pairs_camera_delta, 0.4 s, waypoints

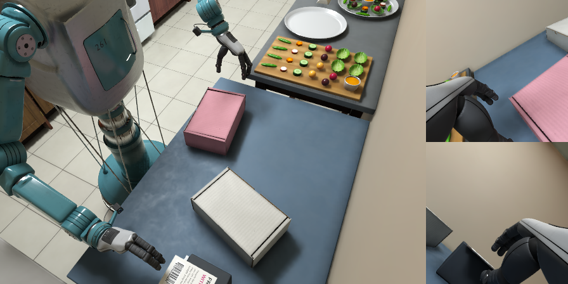R -136 282 685, 77 62 13, 42 -35 -84, 38, tips 15 20 125, 21 73 126, 4 74 125. L 65 -249 1037, -5 78 63, -91 -30 30, 84, tips 16 1 124, 21 -98 126, 5 -98 125. Base. Camera 790, -5 -62 -78

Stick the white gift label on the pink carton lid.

R: position x=+25 y=+14 z=-5 rotation rx=+0.1 ry=+0.0 rz=+0.1 grip=-14 thumb thumb_x=+0 thumb_y=+7 thumb_z=+0 index index_x=+1 index_y=-10 index_z=+0 middle middle_x=+0 middle_y=-8 middle_z=+0 | L: position x=+0 y=+0 z=+0 grip=-37 thumb thumb_x=-1 thumb_y=-22 thumb_z=+0 index index_x=+0 index_y=+19 index_z=+0 middle middle_x=+0 middle_y=+20 middle_z=+0 | base forward=+0 left=+0 turn_left=+0.0
